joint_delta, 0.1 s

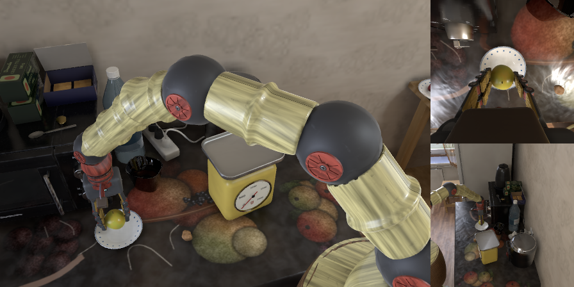R joints -2 46 32 59 0 43 44, 735 26 73, -1 0 -100, -67 -75 1, 53. Torso joints 281. Camera 125 420 976, 40 -61 -68, -84 -54 -1

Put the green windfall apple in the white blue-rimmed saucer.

R502514500492500494498491
